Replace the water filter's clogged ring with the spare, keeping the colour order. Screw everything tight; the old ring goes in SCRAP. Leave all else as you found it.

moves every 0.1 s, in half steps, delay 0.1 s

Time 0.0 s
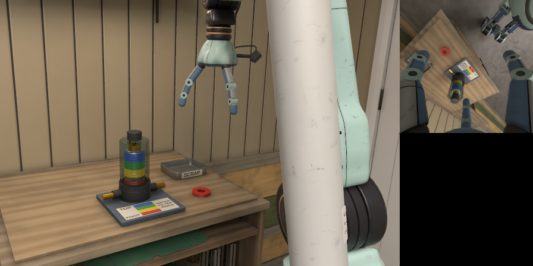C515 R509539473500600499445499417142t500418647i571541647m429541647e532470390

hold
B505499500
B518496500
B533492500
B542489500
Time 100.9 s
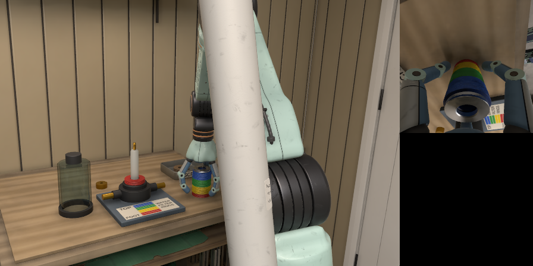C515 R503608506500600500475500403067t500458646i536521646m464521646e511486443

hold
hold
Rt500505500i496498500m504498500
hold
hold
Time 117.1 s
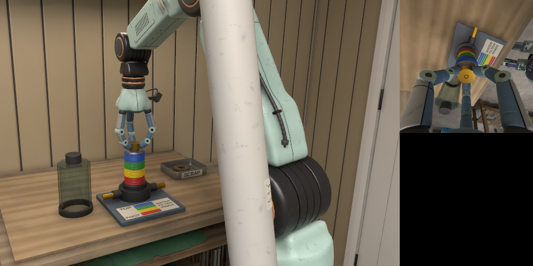C515 R457570490500600500538500407027t500478645i519511646m482510646e503478423

R500500500499594502500
R502500501500612500500
R502500501500610500500
R503500499500612500500
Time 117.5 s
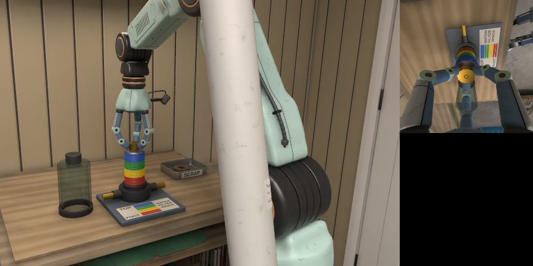C515 R457570491500600500484500401027t500478645i519511646m482510647e503478423

R503500499500612500500
R501500498500612500500
R501500498500612500500
R501500498500610500500
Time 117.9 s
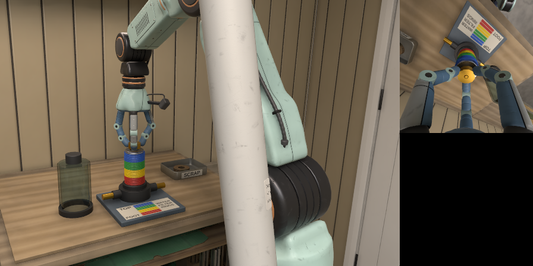C515 R457570491500600500416500446027t500478645i519511645m482510647e503478423

R501500498499610502500
R501500498499610502500
R501500498500612500500
R501502498500610500500
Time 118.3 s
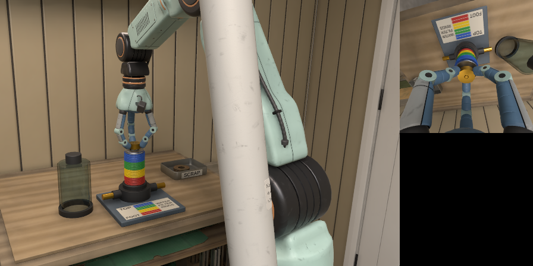C515 R457570491499600500404499526027t500478645i519511645m482511647e503478423

R501502498499610502500
R501500498499612502500
R500500500499614502500
R500502500500612500500
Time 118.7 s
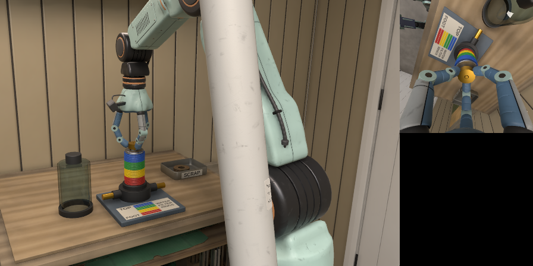C515 R457571491500600500454499589027t500479645i519512646m482511647e503478423

R501502498500610500500
R498500499499610502500
R500500500499612502500
R500502500499612502500
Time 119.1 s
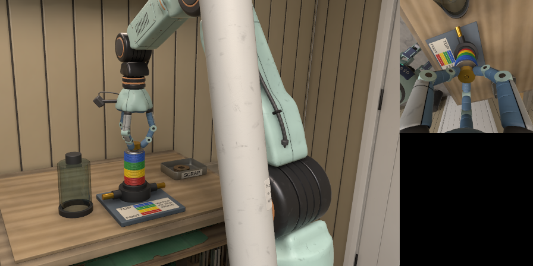C515 R457571491500600500535500594027t500479645i519511646m482511647e503478423

R500502500500612500500
R500500500500612500500
R500502500499612502500
R500502500499612502500
